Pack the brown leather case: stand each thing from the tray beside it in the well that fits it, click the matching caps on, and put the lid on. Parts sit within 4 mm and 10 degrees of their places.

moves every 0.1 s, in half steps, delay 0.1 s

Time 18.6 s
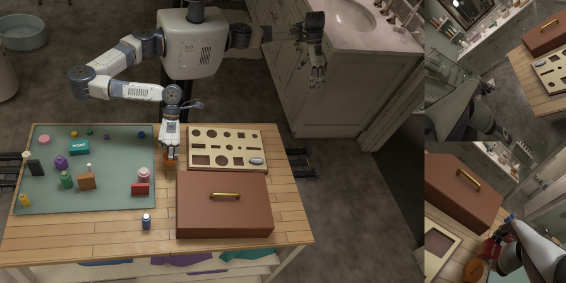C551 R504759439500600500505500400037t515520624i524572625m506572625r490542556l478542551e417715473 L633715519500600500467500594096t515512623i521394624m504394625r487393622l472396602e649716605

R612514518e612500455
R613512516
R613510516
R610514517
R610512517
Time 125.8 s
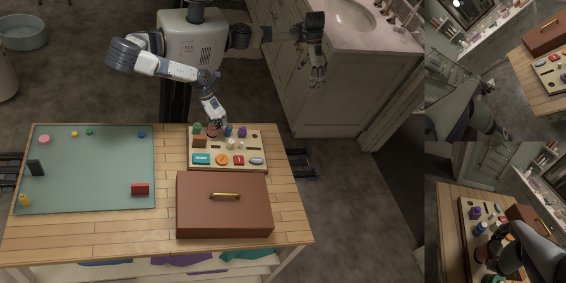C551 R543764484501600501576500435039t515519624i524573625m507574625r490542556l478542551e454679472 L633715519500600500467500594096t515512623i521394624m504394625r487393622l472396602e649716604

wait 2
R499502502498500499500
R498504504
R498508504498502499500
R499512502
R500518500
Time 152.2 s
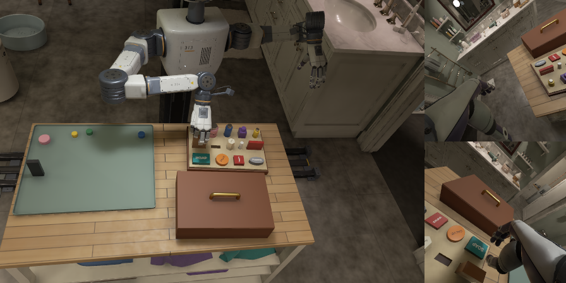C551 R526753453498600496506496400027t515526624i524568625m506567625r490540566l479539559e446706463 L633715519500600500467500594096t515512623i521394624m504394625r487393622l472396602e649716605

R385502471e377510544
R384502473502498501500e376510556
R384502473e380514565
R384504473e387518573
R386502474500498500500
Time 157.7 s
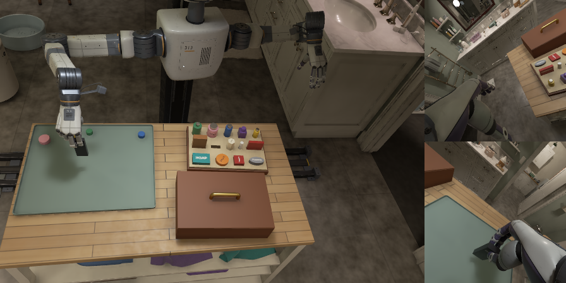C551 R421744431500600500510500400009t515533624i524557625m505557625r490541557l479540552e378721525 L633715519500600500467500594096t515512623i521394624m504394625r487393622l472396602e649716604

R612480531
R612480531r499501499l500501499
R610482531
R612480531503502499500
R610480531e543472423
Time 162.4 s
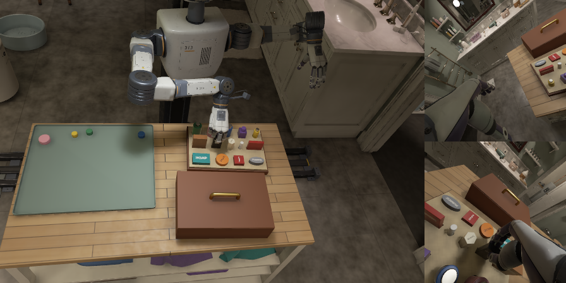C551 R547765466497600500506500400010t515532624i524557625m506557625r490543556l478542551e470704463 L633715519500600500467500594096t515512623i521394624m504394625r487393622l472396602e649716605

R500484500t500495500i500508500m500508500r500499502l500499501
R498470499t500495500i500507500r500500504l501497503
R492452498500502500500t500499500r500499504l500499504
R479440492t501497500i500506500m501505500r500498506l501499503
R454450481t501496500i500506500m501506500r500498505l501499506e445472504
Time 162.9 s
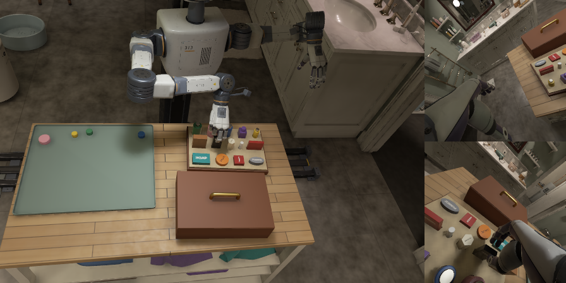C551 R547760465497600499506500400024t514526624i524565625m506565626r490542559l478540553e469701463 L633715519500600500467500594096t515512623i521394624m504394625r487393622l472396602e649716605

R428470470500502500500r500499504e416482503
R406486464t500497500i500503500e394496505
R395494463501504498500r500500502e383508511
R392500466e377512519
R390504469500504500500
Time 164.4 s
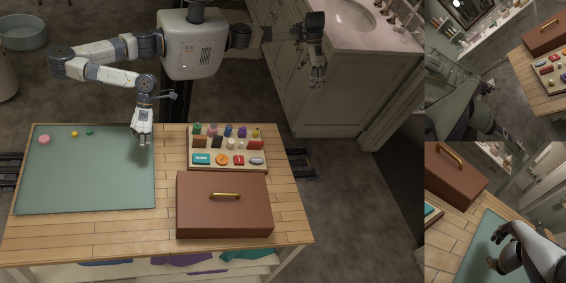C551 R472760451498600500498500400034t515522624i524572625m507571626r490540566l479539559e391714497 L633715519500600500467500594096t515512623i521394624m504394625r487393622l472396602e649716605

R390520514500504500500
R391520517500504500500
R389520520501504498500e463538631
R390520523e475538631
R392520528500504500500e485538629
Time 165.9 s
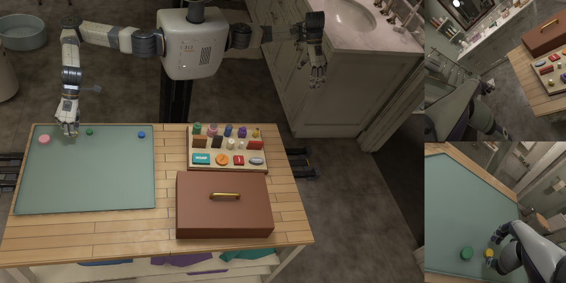C551 R399778470500600500491500400034t515522624i524572625m507571626r490540566l479539559e381732574 L633715519500600500467500594096t515512623i521394624m504394625r487393622l472396602e649716605

hold
hold
R500500500
hold
R500504500
R502512501498502499500
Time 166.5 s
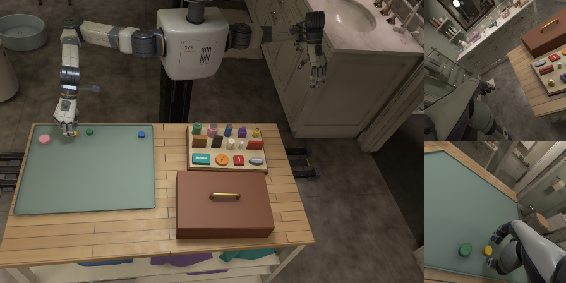C551 R398779470500600500491500400034t515522624i524572625m507571626r490540566l479539559e382733575 L633715519500600500467500594096t515512623i521394624m504394625r487393622l472396602e649716604

R502520501
R502526501
R500526500t500512500i500488500m500487500
R500518500
R500510500t500512500i500488500
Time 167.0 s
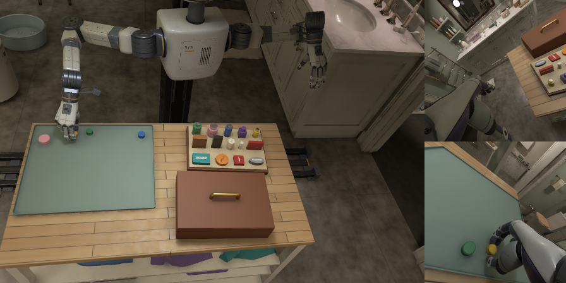C551 R399784470500600500490500401024t515527625i524566626m507566626r490540566l479539559e382734576 L633715519500600500467500594096t515512623i521394624m504394625r487393622l472396602e649716604

R500504500t500504498i499499499m499498498
Rt501512496i499497498m499496497r500500497l500501498
Rt502519493i498493497m499492495l501500497
Ri499492497r500500497
Rt501518494i498490497m500490496r500500497l501500497
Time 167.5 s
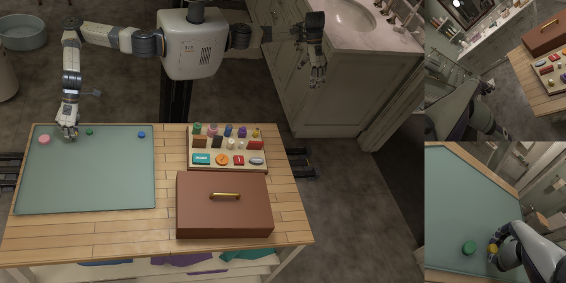C551 R399785470500600500490500401016t516531624i524563625m506562625r490540563l479539557e382734576 L633715519500600500467500594096t515512623i521394624m504394625r487393622l472396602e649716604

R500492500r500500497
R503478499t500512497i499494499m500493498l500500498e500500496
R520464492500496500500r500501497l500500498e496500487
R545454482500492500500i499494498l500500498e488496470
R572452473500486500500t500513496r500501497l500501498e482490451
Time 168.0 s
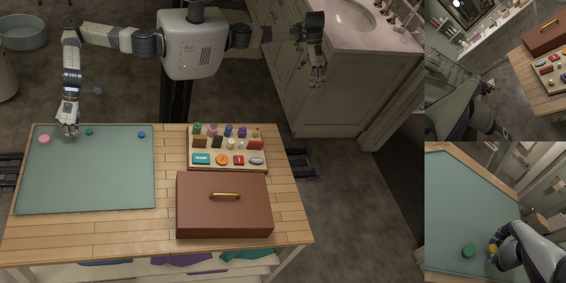C551 R401780469500600500491500400016t515531624i524562626m506562625r490541559l479539554e382734575 L633715519500600500467500594096t515512623i521394624m504394625r487393622l472396602e649716604

R593460466500482500500e479488431
R606470463500480500500e479486413
R612476464500480500500r500501498l500501499e480486405
R613478467501478498500e487482397
R611478471501478498500e492476395
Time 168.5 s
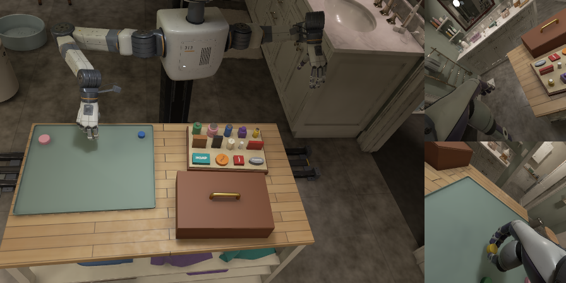C551 R426771461500600499507499400016t515531624i524562625m506562625r490542557l478540552e377731557 L633715519500600500467500594096t515512623i521394624m504394625r487393622l472396602e649716604

R614478474500478500500e501472386
R615478477500478500500e509472384
R615478481500478500500
R614478483501478498500
R616478487501478498500
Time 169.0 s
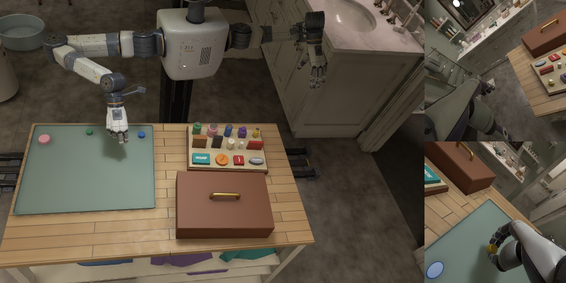C551 R454766455500600500526500404016t515531624i524562625m506562625r490542556l478541551e378724528 L633715519500600500467500594096t515512623i521394624m504394625r487393622l472396602e649716605

R614478490500478500500
R614478495500478500500
R615476497498478499500
R618478501498478499500e573462400
R616478505500478500500e577456409
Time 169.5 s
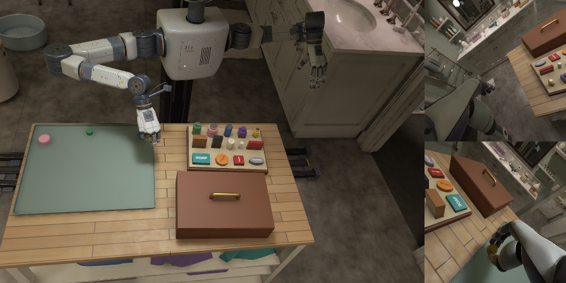C551 R484760453500600500544500410016t515531624i524562625m506562625r490542556l478541551e390715499 L633715519500600500467500594096t515512623i521394624m504394625r487393622l472396602e649716605

R616476509501476498500
R615476511501476498500
R614478514500478500500
R614480519498478499500t499513496r499501500l500501500e598468439
R615484524499478497500e600472447
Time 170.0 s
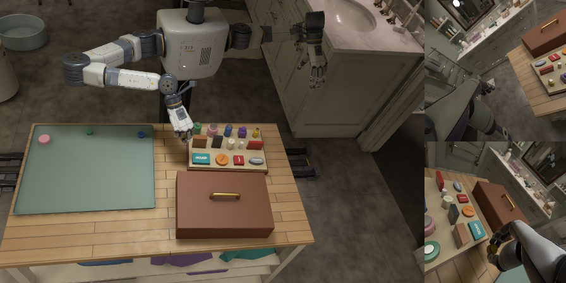C551 R513754456500600500561500421016t515531624i524562625m506562625r490542556l478541551e411705478 L633715519500600500467500594096t515512623i521394624m504394625r487393622l472396602e649716604

R614486526501478498500e601476455
R614490531500476500500e603482460
R611494533500476500500t500514496m500493497e606484468
R611498538500478500500e605490474
R610498539499478497500i499494498e606494481
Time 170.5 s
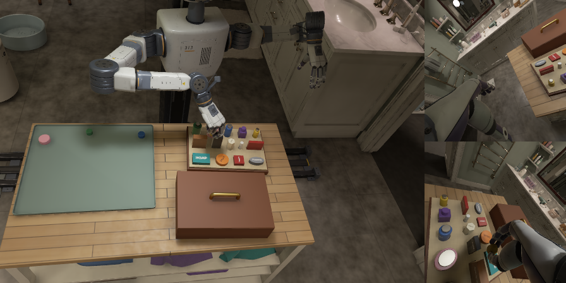C551 R542752463499600501576501435016t514531624i524562625m506562626r489543556l478542551e438699467 L633715519500600500467500594096t515512623i521394624m504394625r487393622l472396602e649716604

R610502544499478497500m500492496e605498488
R607508545499480497500t501516495i499493498e606504493
R605516548500480500500t501518494i499492498m500491496e604506498
R603518549500478500500e603510505
R599518552500478500500m500490496e600514510
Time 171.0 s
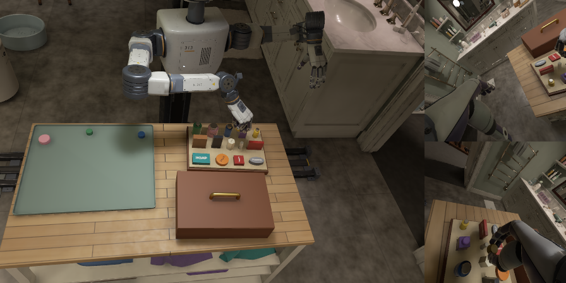C551 R570754474500600500587500451016t514531624i524562625m506562625r489543556l478542551e465699464 L633715519500600500467500594096t515512623i521394624m504394625r487393622l472396602e649716604

R596518555499480497500t502518494i498492497e596518514
R580522547499484497500e581518516
R561528535499488497500e560518514
R539530524501492498500
R519526512t501513496i499495498m499493497
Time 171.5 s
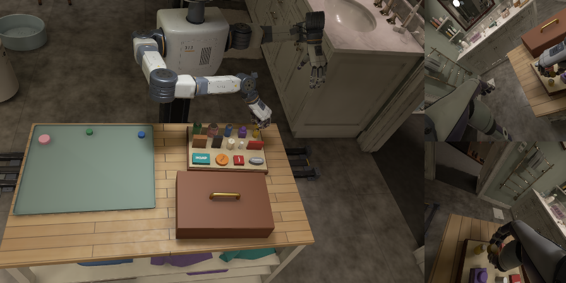C551 R590760486500600500593500464016t514531624i524562625m507562625r489543556l478542551e487703467 L634715519500600500467500594096t515512623i521394624m504394625r487393622l472396602e649716604

R507518504m499493498
hold
Ri499494499
hold
hold
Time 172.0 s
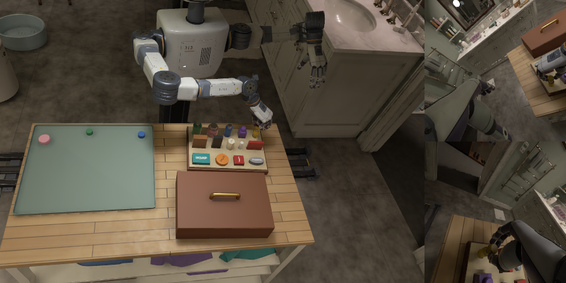C551 R592763487500600501594500465016t514531624i524563625m506563626r489543556l478542551e490705467 L633715519500600500467500594096t515512623i521394624m504394625r487393622l472396602e649716604

R501502503492500503500
R503506504487500507500
R503510504490500506500
R502512501
R500518500
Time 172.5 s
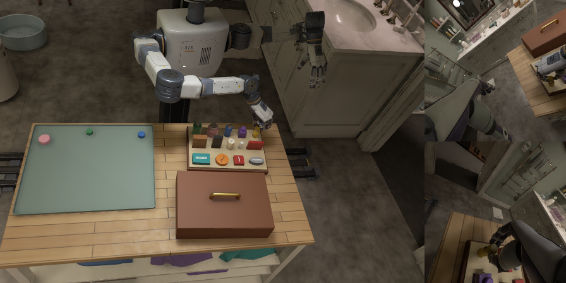C551 R592764487497600495593501465016t514531624i524562625m506563626r489543556l478542551e493704469 L634715519500600500467500594096t515512623i521394624m504394625r487393622l472396602e649716604

R499522502
R499524502
R500522500
R500518500
R500518500t501514496i499493498m500492497
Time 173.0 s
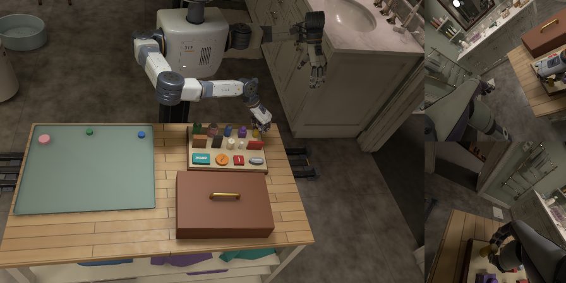C551 R592768487498600494594500465016t514531624i524562625m506562625r489543556l478542551e493706468 L633715519500600500467500594096t515512623i521394624m504394625r487393622l472396602e649716604

R500516500t502516495i499492497m500491496
Rt502518494i499492497
hold
Rt502519494
hold
R498508499t501510498i499496499m500496499
R498500499t500499500i500499500m500499500
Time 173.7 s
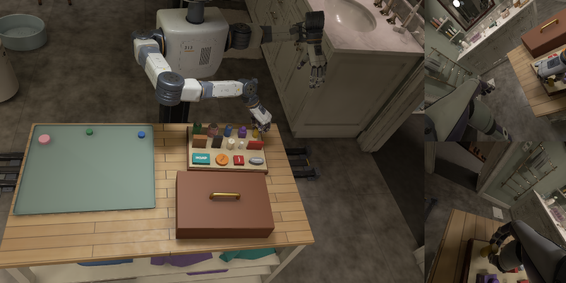C551 R592769487498600494594500465015t514531624i524561625m506562624r489543556l478542551e493707468 L633715519500600500467500594096t515512623i521394624m504394625r487393622l472396602e649716604

R500498500t500498500i500502500m500502500
R500498500t500496500i500504500m500504500
R500492500t500496500i500507500m500507500r500499502l500499501
R498478499t501495500i500507500m500506500r500500504l500500503e499484502
R495458497t501497500i500504500r500499504l500499504e490470502
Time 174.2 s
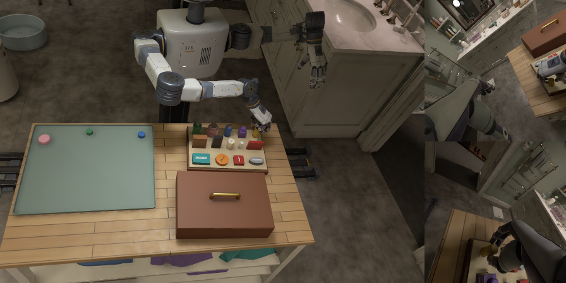C551 R592768487497600495593501465024t514527624i524565625m506566625r489543556l478542551e493707468 L633715519500600500467500594096t515512623i521394624m504394625r487393622l472396602e649716604

R487440496500498500500r501497504e484464501
R465438489t500495500i500506500m500506500r501498504l501498504e459466493
R434450480500498500500r500498504e428472482
R410466475501496498500t500495500r500500502l501499503e404484477
R395476472503496499500r500500502e388490477
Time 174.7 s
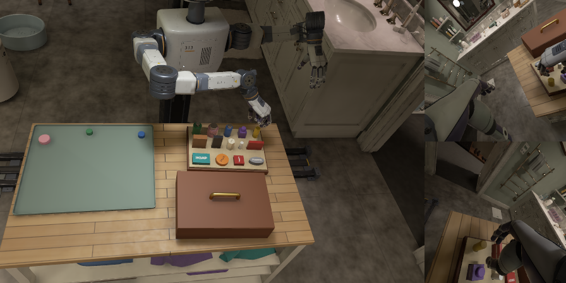C551 R585755485497600494594500466038t515521624i524573625m506574625r490540563l478539557e485699467 L634715519500600500467500594096t515512623i521394624m504394625r487393622l472396602e649716604

R391482472503496499500l500500502e385496485
R390484474502496501500r500500502
R388488477502494501500
R387492479502494501500
R386496481502496501500l501500500e373512517
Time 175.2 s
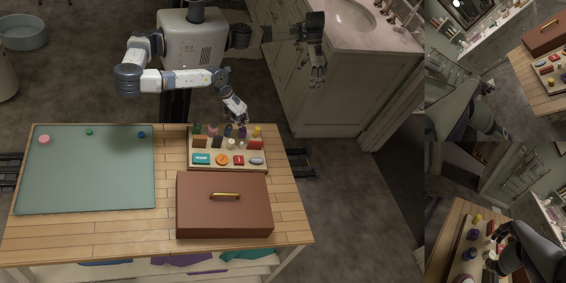C551 R558750478499600495595500469042t515519624i524575625m506575625r490540566l478539560e455698464 L633715519500600500467500594096t515512623i521394624m504394625r487393622l472396602e649716605

R387498484502496501500e379514527
R386502487504496502500e375520536
R386506490504494500500e377528545
R386510492e377528557
R385512494502496501500
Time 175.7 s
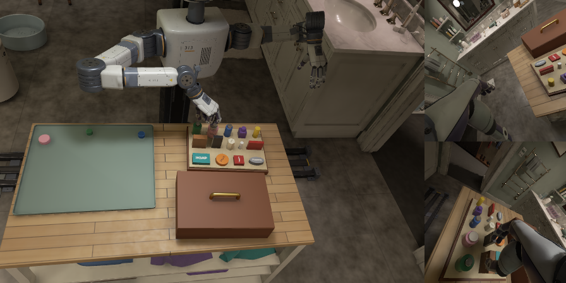C551 R529750475499600497596500473042t515519624i524575625m506575625r490540566l479539560e423703471 L633715519500600500467500594096t515512623i521394624m504394625r487393622l472396602e649716605

R387520497502496501500
R391532499502494501500
R394542501
R396548502502496501500
R399552505502496501500
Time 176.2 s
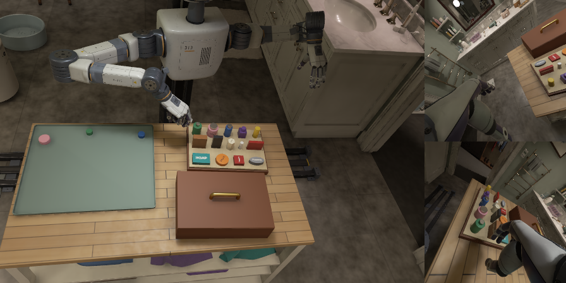C551 R501757474500600498597499477042t515519624i524575625m506575625r490540566l479539560e396713491 L633715519500600500467500594096t515512623i521394624m504394625r487393622l472396602e649716605

R400554508502496501500
R404556508502496501500
R413558508502496501500
R427554508
R440546508502498501500
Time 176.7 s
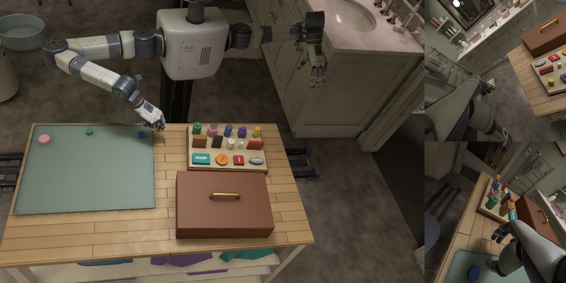C551 R476770476500600499598499480042t515519624i524575625m506575625r490540566l479539560e380720518 L633715519500600500467500594096t515512623i521394624m504394625r487393622l472396602e649716605

R457536505
R473524504e495506527
R486512502e500508513
hold
R498500499
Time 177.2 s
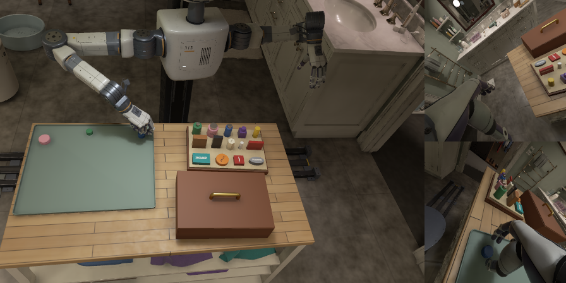C551 R466779478500600500598500481042t515519624i524575625m506575625r490540566l479539560e377722529 L633715519500600500467500594096t515512623i521394624m504394625r487393622l472396602e649716604

hold
hold
R502508501500498500500
R503516499
R503526499
R500528500t500506500i500495500m500495500
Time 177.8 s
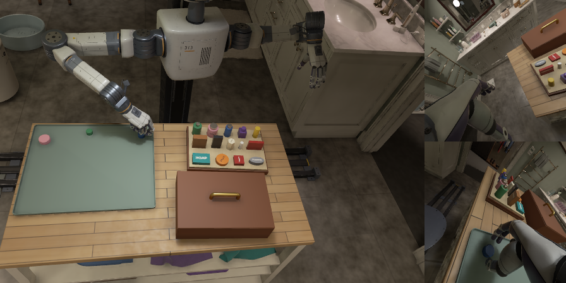C551 R466780478500600500598500482042t515519624i524575625m506575625r490540566l479539560e378722528 L633715519500600500467500594096t515512623i521394624m504394625r487393622l472396602e649716604

R499524502t500512500i500489500m500489500
R500514500m500489500
R500506500t500509500i500490500m500490500
Rt501504499i499500500m500499499r500501499
R500502500t502512497i499498499m500497498r500500497l500500498
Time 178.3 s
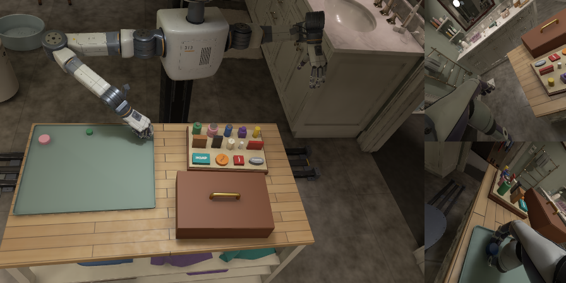C551 R466785478500600500598500482024t515527625i524566625m506566626r490540566l479539560e378721527 L633715519500600500467500594096t515512623i521394624m504394625r487393622l472396602e649716604

Rt502519493i498495497m500494496
Rt502518494i499493498r500500497l501500497
R500498500t501518495i499490498m500490497r500500497
R503486499t501516495i499489498r500500497l501500497
R507472499i498489497r500500497
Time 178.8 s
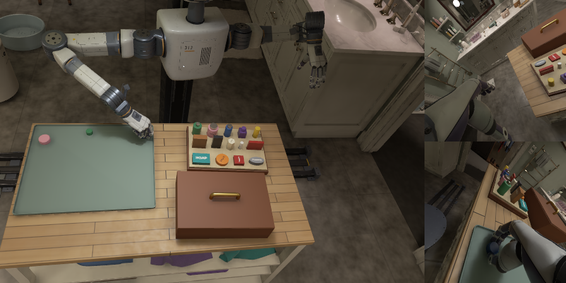C551 R466785478500600500598500482022t515530623i524567625m506567625r490540562l479539557e378721527 L633715519500600500467500594096t515512623i521394624m504394625r487393622l472396602e649716604

R525454495500502500500t501517495r500500497l500500498
R547442490500506500500r500500497l500500498
R572440485500508500500
R590444485500510500500i499491498r499501498l500501498
R598448487500510500500
